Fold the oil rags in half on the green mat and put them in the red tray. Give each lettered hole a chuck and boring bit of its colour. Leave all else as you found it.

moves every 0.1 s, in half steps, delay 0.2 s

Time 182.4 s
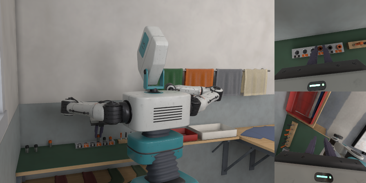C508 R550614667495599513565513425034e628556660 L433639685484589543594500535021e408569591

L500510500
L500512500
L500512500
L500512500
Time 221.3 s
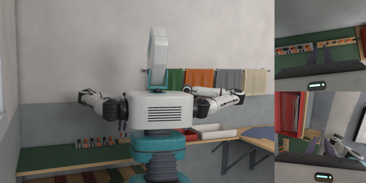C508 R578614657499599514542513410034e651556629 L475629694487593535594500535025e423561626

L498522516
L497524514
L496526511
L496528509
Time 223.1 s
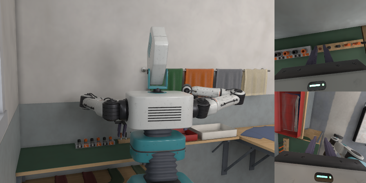C508 R578614657499599514542513410034e651556629 L473641700487593535594500535019e426567627

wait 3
L500494500
L500486500
L500480500
L500478500
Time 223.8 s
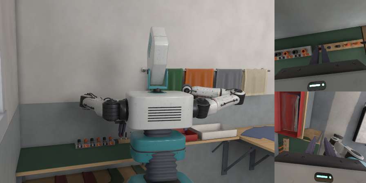C508 R578614657499599514542513410034e651556629 L473641700487593535594500535010e426567627

L502478501
L502478501
L500480500
L500484500
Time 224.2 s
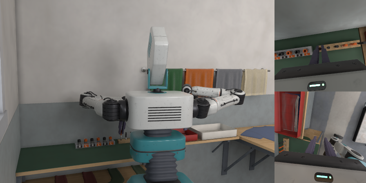C508 R578614657499599514542513410034e651556629 L473636700487593535594500535010e425565627

hold
L500498500
hold
hold
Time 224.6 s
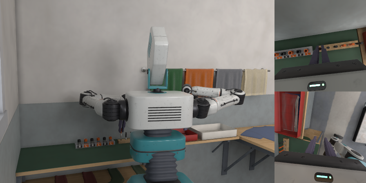C508 R578614657499599514542513410034e651556629 L473633700487593535594500535010e425563627

L499490491
L496480481
L492476476
L486478475
L480482475
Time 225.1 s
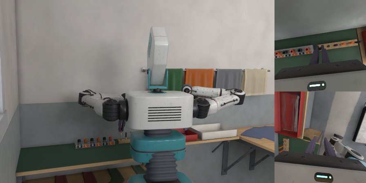C508 R578614657499599514542513410034e651556629 L473630697487593535594500535010e424562626

L473486475
L464490476
L457494477
L452496479
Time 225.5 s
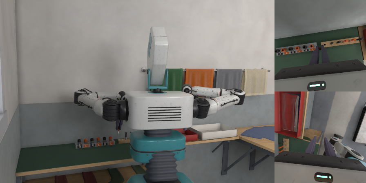C508 R578614657499599514542513410034e651556629 L468627691487593535594500535010e418560622

L451498481
L449500482
L445500481
L441500480
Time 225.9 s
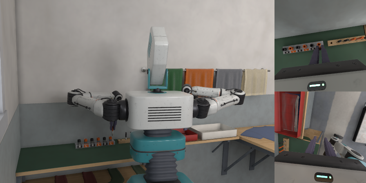C508 R578614657499599514542513410034e651556629 L457626687487593535594500535010e411560614

L441500480
L443500480
L443500480
L443500480
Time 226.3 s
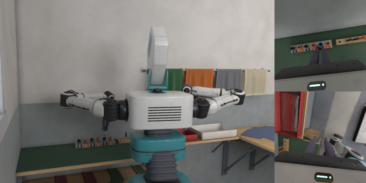C508 R578614657499599514542513410034e651556629 L444626682487593535594500535010e403561604

L445500481
L449500482
L451498483
L454498485
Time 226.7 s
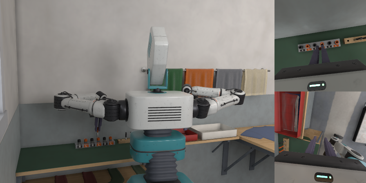C508 R578614657499599514542513410034e651556629 L432626678487593535594500535010e398562594

L458500486
L461500489
L464500495e493496478
L464500505e497496490
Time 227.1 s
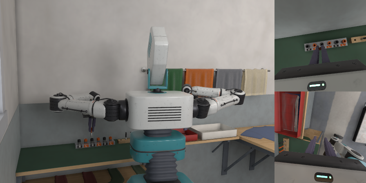C508 R578614657499599514542513410034e651556629 L422626674487593535594500535010e394563586

L466502517e500500500
L474508518e502498505
L483510515e502502507
L490506509
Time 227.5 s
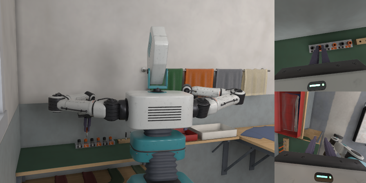C508 R578614657499599514542513410034e651555629 L415626676487593535594500535010e394562583

hold
hold
hold
L502500501
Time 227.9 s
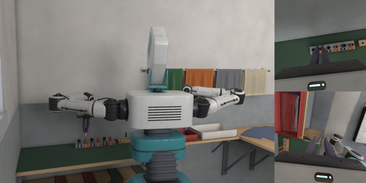C508 R578614657499599514542513410034e651555629 L413628678487593535594500535010e394563584

L503504499
L501506498
L500508500
L500508500
L500508500
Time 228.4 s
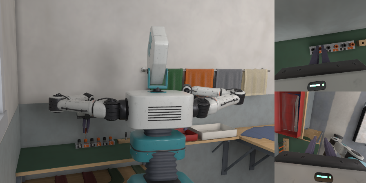C508 R578614657499599514542513410034e651555629 L413628678487593535594500535010e394563584

L501508498
L501510498
L500510500
L500510500
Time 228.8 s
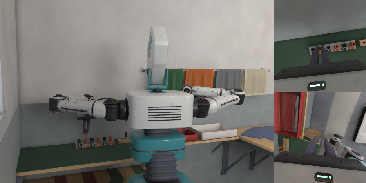C508 R578614657499599514542513410034e651555629 L413630677487593535594500535010e394564584

L500508500
L500508500
L500508500
L500508500
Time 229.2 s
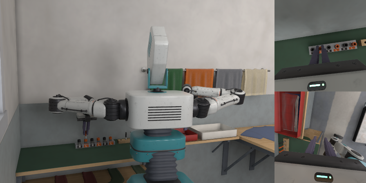C508 R578614657499599514542513410034e651555629 L413632677487593535594500535010e394564584

L500506500
L500506500
hold
hold
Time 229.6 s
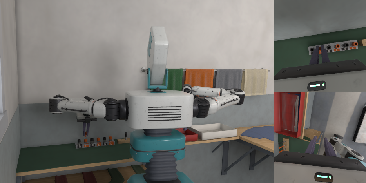C508 R578614657499599514542513410034e651555629 L413634677487593535594500535010e394565584

hold
L500500500
L500502500
L500506500
L500506500
L500506500
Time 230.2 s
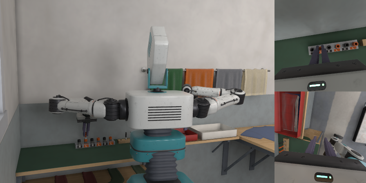C508 R578614657499599514542513410034e651555629 L413635677487593535594500535010e394565584

L500506500
L500508500
L500510500
hold
hold
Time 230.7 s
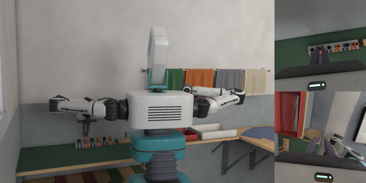C508 R578614657499599514542513410034e651555629 L413635677487593535594500535010e394565584

L500512500
L500514500
L500518500
L500520500
L500524500
L500528500
L500530500
L500534500
L500536500
hold
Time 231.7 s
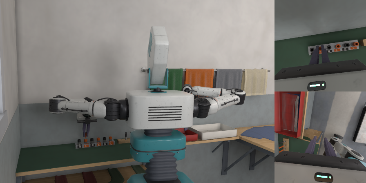C508 R579614657499599514542514410034e651555629 L413635677486592536594500535010e394565584

L501538498
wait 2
L501534498
L501530498
L501524498
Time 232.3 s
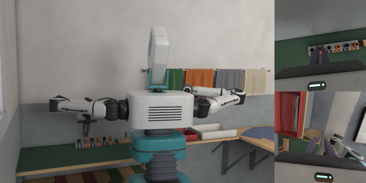C508 R579614657499599514542514410034e651555629 L413635678486592537594500535010e394566584

L501520498
L501514498
L501508498
L501502498
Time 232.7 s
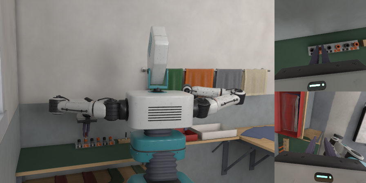C508 R578614657499599514542513410034e651555629 L413635678486592536594500535010e394566584

L501498498
L501494498
L500490500
hold
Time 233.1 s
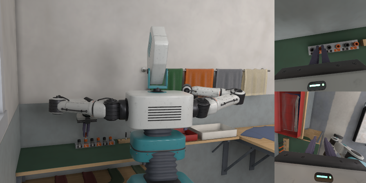C508 R578614657499599514542513410034e651555629 L413635677487593535594500535010e394565584

hold
hold
L500502500
L500506500
L500506500
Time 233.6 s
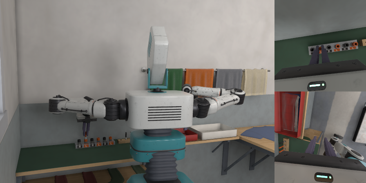C508 R578614657499599514542513410034e651555629 L413634677487593535594500535010e394565584

L500506500
hold
L500502500500500500515
hold
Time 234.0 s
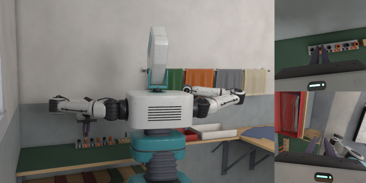C508 R578614657499599514542513410034e651555629 L413635677487593535594500535010e394565584

hold
hold
hold
hold
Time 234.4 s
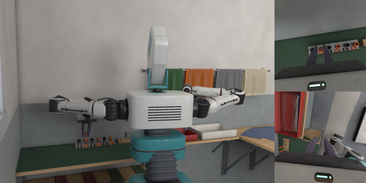C508 R578614657499599514542513410034e651555629 L413635677487593535594500535025e394565584

hold
hold
hold
hold
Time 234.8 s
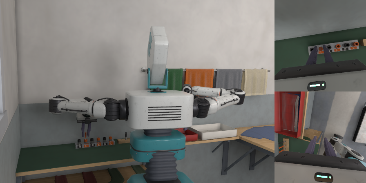C508 R578614657499599514542513410034e651555629 L413635677487593535594500535025e394565584

L505492487
L510486474
L509482471
L510484474
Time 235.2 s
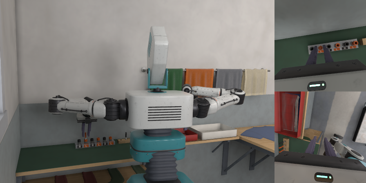C508 R578614658499599514542513410034e651555629 L414634676487593535594500535025e394565584

L513486482
L521488489
L534490500
L546494509e509490531
